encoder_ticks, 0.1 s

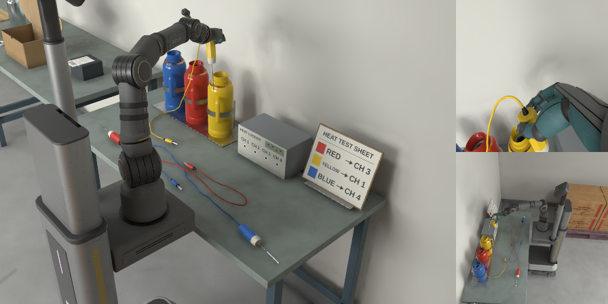R joints -77 14 -56 84 11 27 66, 557 290 441, 35 71 -61, 90 -43 2, 26, tips 13 20 104, 17 57 105, 3 58 105. Torso joints 468. Base. Camera -561 -1078 1083, 56 64 -53, 75 -66 1
1170,2206,1408,3001,2168,2354,2794,26,13,20,104,17,57,105,3,58,105,468,0,0,2048

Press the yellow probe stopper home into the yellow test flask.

1336,2343,1512,2852,2348,2301,2788,11,15,40,99,17,44,101,3,52,103,468,0,0,2048
